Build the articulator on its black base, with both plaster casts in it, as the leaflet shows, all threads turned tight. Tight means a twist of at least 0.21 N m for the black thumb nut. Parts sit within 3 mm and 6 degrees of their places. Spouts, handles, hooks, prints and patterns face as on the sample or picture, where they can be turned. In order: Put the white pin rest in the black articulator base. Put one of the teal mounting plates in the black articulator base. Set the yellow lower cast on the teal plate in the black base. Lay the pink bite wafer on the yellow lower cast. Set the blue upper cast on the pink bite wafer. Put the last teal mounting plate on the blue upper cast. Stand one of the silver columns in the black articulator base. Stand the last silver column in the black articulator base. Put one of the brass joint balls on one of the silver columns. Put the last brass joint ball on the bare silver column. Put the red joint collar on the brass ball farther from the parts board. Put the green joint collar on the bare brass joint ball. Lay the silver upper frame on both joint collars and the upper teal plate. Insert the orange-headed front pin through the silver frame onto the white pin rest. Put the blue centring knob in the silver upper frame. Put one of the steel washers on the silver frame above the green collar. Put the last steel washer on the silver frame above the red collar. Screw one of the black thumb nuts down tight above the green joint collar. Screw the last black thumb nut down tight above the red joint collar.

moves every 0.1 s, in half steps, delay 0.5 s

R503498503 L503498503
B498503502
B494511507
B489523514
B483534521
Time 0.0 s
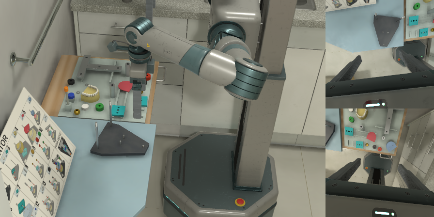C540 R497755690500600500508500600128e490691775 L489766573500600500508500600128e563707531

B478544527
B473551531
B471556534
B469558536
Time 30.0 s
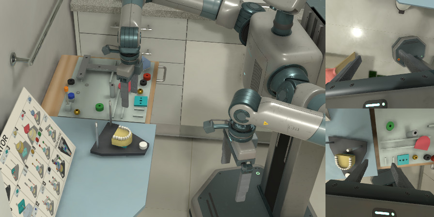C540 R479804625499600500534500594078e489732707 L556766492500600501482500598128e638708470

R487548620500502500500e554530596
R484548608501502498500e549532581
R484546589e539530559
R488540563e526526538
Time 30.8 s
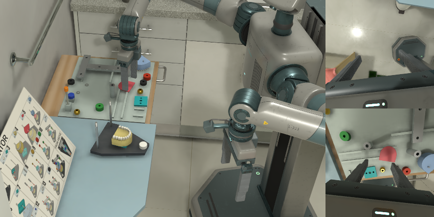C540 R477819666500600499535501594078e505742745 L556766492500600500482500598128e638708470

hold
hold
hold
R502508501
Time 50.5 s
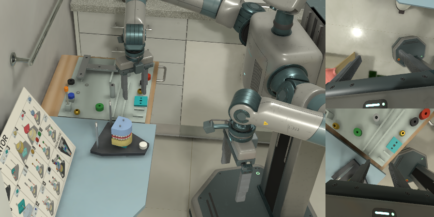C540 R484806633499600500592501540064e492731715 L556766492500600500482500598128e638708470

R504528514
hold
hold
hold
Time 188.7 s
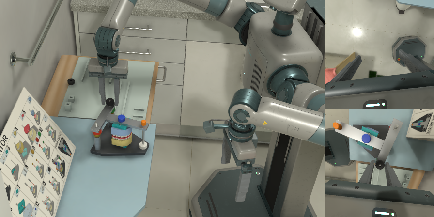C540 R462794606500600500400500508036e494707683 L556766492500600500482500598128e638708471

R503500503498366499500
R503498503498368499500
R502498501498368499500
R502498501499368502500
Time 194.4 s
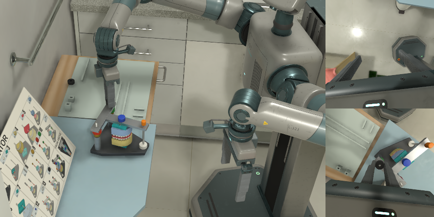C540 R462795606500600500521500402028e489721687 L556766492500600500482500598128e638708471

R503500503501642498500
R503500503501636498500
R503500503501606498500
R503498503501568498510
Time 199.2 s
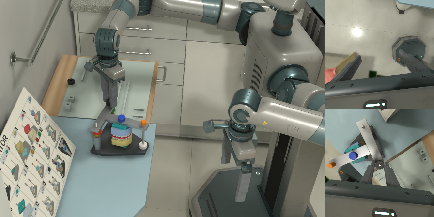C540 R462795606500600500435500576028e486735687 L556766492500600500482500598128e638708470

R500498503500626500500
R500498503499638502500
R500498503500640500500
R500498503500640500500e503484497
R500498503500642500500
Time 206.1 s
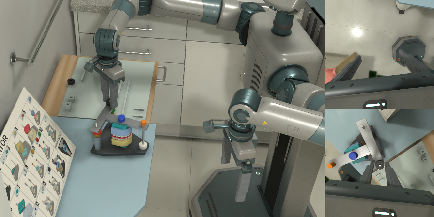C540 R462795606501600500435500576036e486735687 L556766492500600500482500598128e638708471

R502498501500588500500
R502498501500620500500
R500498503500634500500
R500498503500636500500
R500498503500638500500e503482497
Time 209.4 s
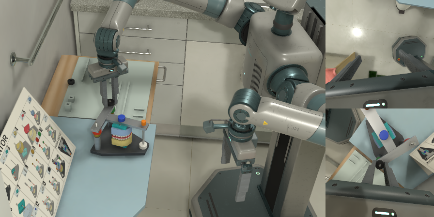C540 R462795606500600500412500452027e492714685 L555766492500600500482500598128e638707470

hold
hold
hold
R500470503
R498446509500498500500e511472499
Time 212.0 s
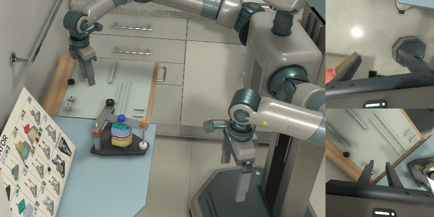C540 R439800645510599507560500420041e489730704 L556766492500600500482500598128e638708470

R461530561506416500500
R462532560507416501500
R462532560507416501500
R461534558506416502500
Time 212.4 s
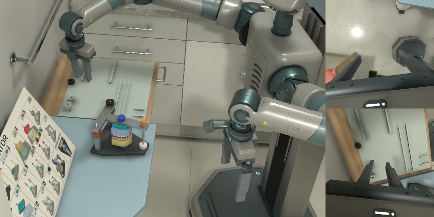C540 R432805656507599514591500458041e489733705 L556766492500600500482500598128e638708471

R462534557506416502500
R463538555506416502500
R464540551506418502500e513516540
R473538540503434503500e510518535
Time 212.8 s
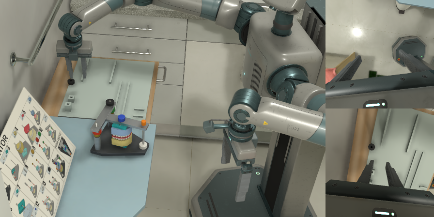C540 R425810666499598519600500506041e489736709 L556766492500600500482500598128e638708471

R481532528502454501500
R491520516502476501500
R496510507
hold
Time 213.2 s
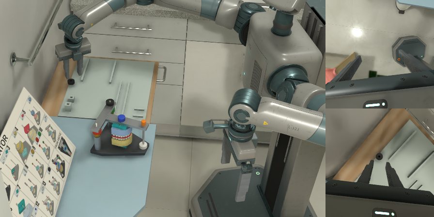C540 R419817675488597519585500553041e491740716 L556766492500600500482500598128e638708470

R502498501499500502500
hold
hold
hold
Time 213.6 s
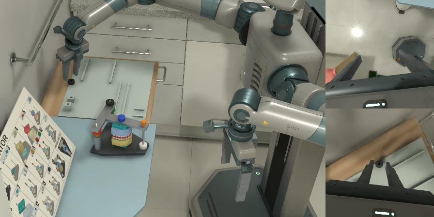C540 R415822680483597517568500573041e492742721 L556766492500600500482500598128e638708470

R502514501500502500500
R502528501500504500500
R502536501
R502530501
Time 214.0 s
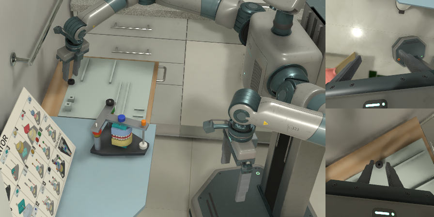C540 R415822680482597516568500574041e492743722 L556766492500600500482500598128e638708470

R502518501
R503508503
hold
R502498501500500500460
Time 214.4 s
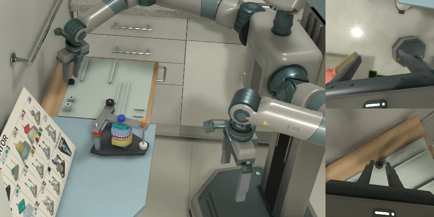C540 R415825680482597517569500573041e492744722 L556766492500600500482500598128e638708470

R502498501
hold
hold
hold
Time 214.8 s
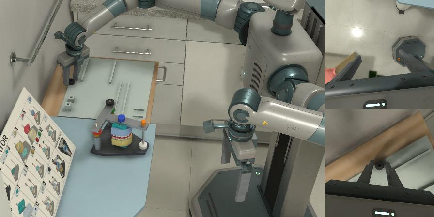C540 R415828680482597517569500572041e492746721 L556766492500600500482500598128e638708470

hold
R505482494
R509464484
R518444455500498500500
R528436427500494500500
R538434401500492500500
R541436390500490500500
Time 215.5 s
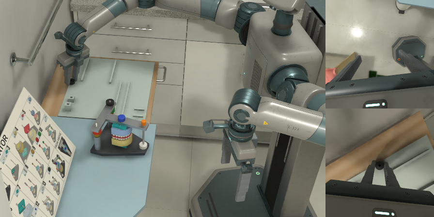C540 R415828680483597517569500572029e492746721 L556766492500600500482500598128e638708470

R544440387500490500500
R545442386498490499500e488462434
R545446386498492499500
R545446386498492499500
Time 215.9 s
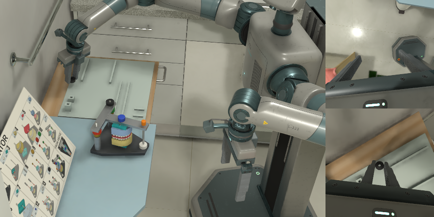C540 R417821673482597516568500573029e491742719 L556766492500600500482500598128e638708470

R545450383500492500500
R545450383500490500500
R545454383500490500500
R545454383498490499500
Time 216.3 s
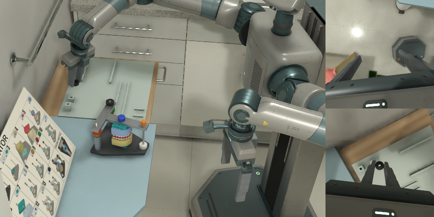C540 R424811654481597516564500577029e490736710 L556766492500600500482500598128e638708470

R545454383500492500500
R546456381500492500500
R547458380499490502500
R547460380499490502500
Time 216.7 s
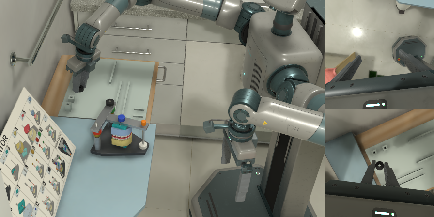C540 R431802634480597515560500580029e488730698 L556766492500600500482500598128e638708471

R544462380499490502500
R545466383500492500500
R541474393498492499500
R537482408
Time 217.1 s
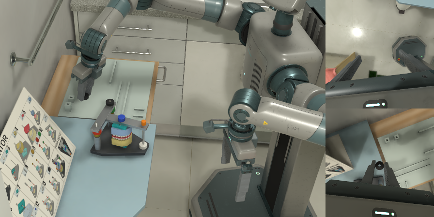C540 R439795614480597514556500583029e488726682 L556766492500600500482500598128e638708471

R527494434499494502500
R518504457
R510506479
hold
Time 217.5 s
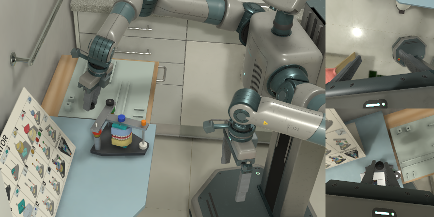C540 R446789593479597513551500586029e491723664 L556766492500600500482500598128e638707471

hold
hold
R503500503
R502504501
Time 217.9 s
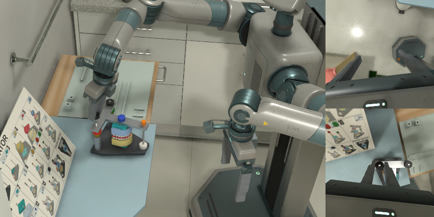C540 R451787579479597512548500588029e494723653 L556766492500600500482500598128e637707471

R500510503
R500514503
R502516504
R503516503
R503516503
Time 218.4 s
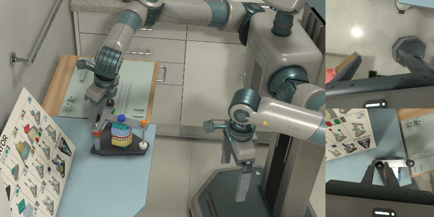C540 R452788578478597511548500588029e494723651 L556766492500600500482500598128e638707471

R502516501
hold
hold
R503500503
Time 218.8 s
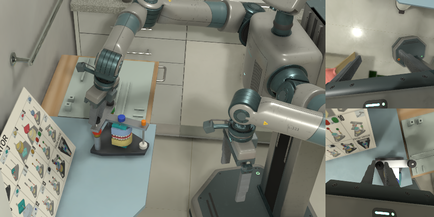C540 R452791578478597512548500588029e493725651 L556766492500600500482500598128e638707471

hold
hold
hold
R503500503500500500510
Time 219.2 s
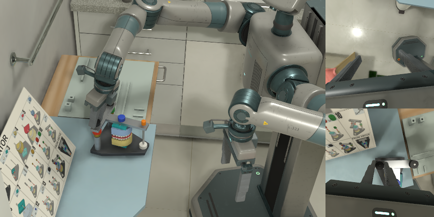C540 R452793578479597512548500588029e493726651 L556766492500600500482500598128e638707471

R503500503500500500507
R503500503500500497500
R503498503492500488500
R504500501487500476500
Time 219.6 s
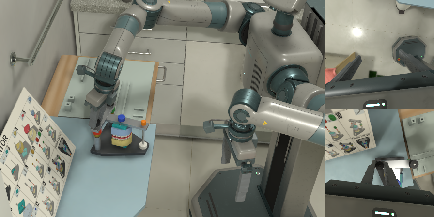C540 R452793578478597512548500588029e493726651 L556766492500600500482500598128e637707471

R504500501482500469500
R506502500482494466500
R506500500488456474500
R504498501495414485500
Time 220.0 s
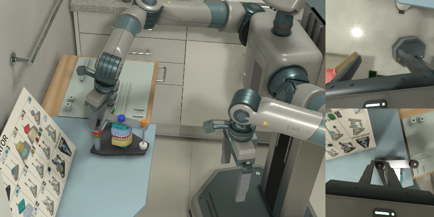C540 R452793578479597512548500588036e493726651 L556766492500600500482500598128e637707471

R503498503498382496500
R503498503500370500500
R502498504500368503500
R502498501499366502500
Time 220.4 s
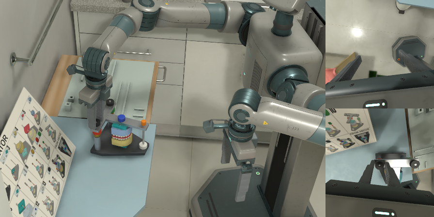C540 R452794578497600502546500589036e491730653 L555766492500600500482500598128e637707471

R502498501500366500500
R502498501500374500500
R502498504500410500500
R502498504
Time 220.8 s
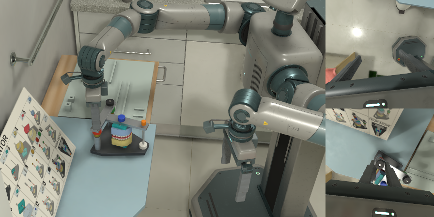C540 R453794578500600500482500598036e491733654 L556766492500600500482500598128e638708471

hold
hold
hold
R503498503500500500464
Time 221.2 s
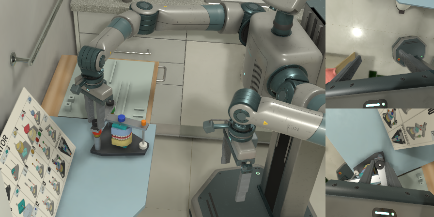C540 R453794577500600500419500558036e491734654 L556766492500600500482500598128e638707471

hold
hold
hold
R503498503500508500500
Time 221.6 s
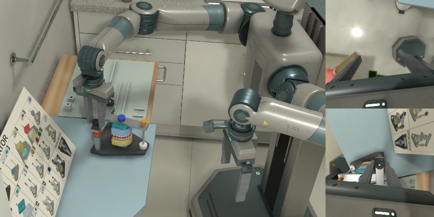C540 R452794578500600500412500548036e490735654 L556766492500600500482500598128e638707471

R502498501500546500500
R502498501500590500500
R502498501500624500500
R502498501500638500500
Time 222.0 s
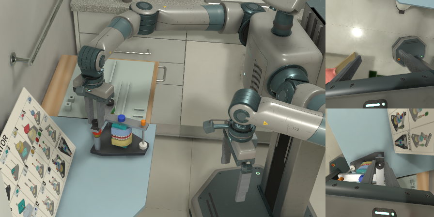C540 R453794578500600500412500548029e490735654 L556766492500600500482500598128e638707471

R503498503500642500500
R503498503500642500500
R503498503500642500500
R503498503500642500500
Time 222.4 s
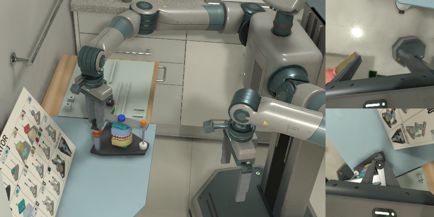C540 R453794578500600500431500572029e490734654 L556766492500600500482500598128e638707471

R502498504500642500500
R502498504500640500500
R502498504500640500500
R502498504500642500500
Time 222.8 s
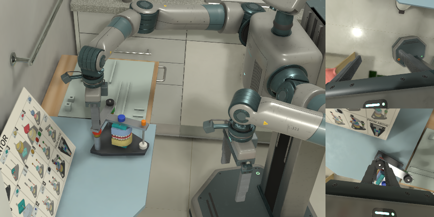C540 R453794577500600500507500600029e491733654 L556766492500600500482500598128e638707471

R503498503500642500500
R503498503500642500500
R503498503500642500500
R503498503500642500500
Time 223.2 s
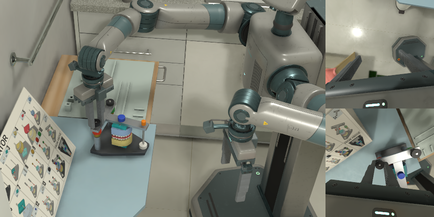C540 R453794577500600500578500563029e491732654 L556766492500600500482500598128e638707471

R503498503500642500500
R503498503500642500500
R503498503500642500500
R503498503500642500500
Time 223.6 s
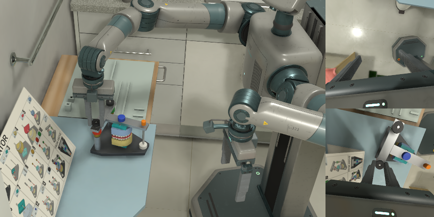C540 R452794577500600500599500484029e491731654 L556766492500600500482500598128e638707471

R503498503500642500500
R503498503500642500500
R503498503500642500500
R503498503500640500500
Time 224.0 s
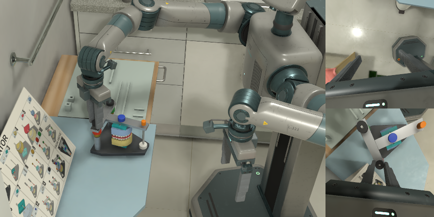C540 R452794577500600500555500416029e492729654 L555766492500600500482500598128e638707471

R503498503500640500500
R503498503499636502500
R503498503500606500500
R503498503500568500510
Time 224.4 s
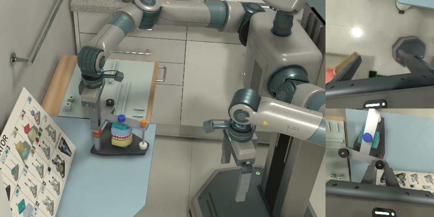C540 R452794577500600500475500403029e492728653 L556766492500600500482500598128e638707471

R503498503500534500507
hold
hold
R500498503499492502500
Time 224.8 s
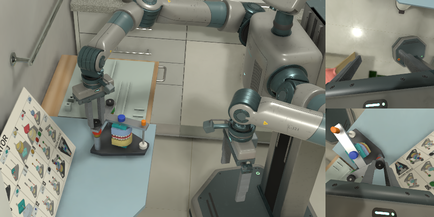C540 R452794578500600500413500452029e493725653 L556766492500600500482500598128e638707471

R500498503499456502500
R502498501500414500500
R503498503500382500500
R503498503500370500500
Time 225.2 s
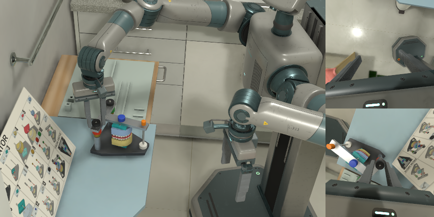C540 R453794577500600500404500472036e493724653 L556766492500600500482500598128e638707471

R502498504500368500500
R502498504500366500500
R502498501500366500500
R502498501500366500500
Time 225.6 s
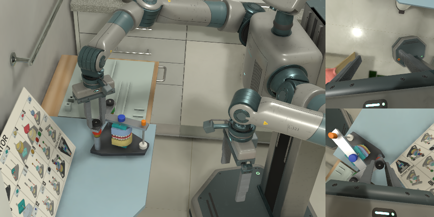C540 R452794577500600500416500445036e493725653 L556766492500600500482500598128e638707471

R503498503500366500500
R503498503500366500500
R503498503500368500500
R500498503500368500500
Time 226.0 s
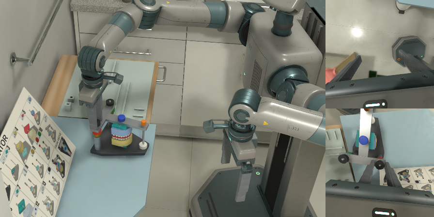C540 R453794578500600500479500402036e492728653 L556766492500600500482500598128e638707471

R500498503500368500500
R502498501498366499500
R503498503498366499500
R503498503500366500500
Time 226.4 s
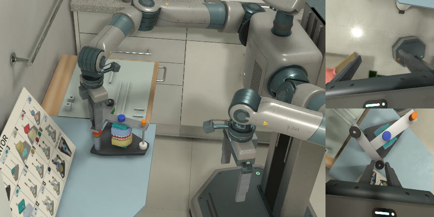C540 R453794577500600500555500416036e491730654 L556766492500600500482500598128e638707471

R502498504500366500500
R502498504500366500500
R502498504500366500500
R502498501500368500500
